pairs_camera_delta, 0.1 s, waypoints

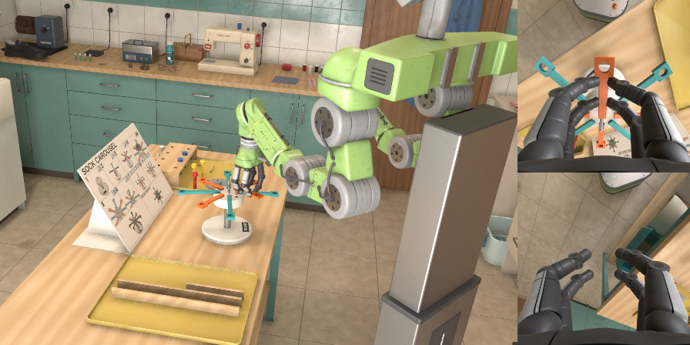R 311 -31 1888, -7 90 43, -90 13 -41, 34, tips 18 -25 146, 18 25 146, -18 25 146, -18 -24 147. L -34 55 1663, -5 90 43, -64 30 -71, 7, tips 18 11 145, 18 -12 146, -18 -12 145, -18 11 145. Base. Camera 1809, 7 -90 -43

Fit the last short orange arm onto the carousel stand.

R: position x=+0 y=+0 z=+0 rotation rx=+0.0 ry=+0.0 rz=-0.1 grip=+1 index index_x=+0 index_y=+0 index_z=+0 middle middle_x=+0 middle_y=+0 middle_z=+0 ring ring_x=+0 ring_y=+0 ring_z=+0 | L: position x=-2 y=+13 z=+8 rotation rx=-0.1 ry=-0.7 rz=-0.5 grip=-7 thumb thumb_x=+0 thumb_y=-29 thumb_z=-18 index index_x=+0 index_y=+43 index_z=-32 middle middle_x=+0 middle_y=+41 middle_z=-29 ring ring_x=+0 ring_y=-41 ring_z=-29 | base forward=+0 left=+0 turn_left=+0.0
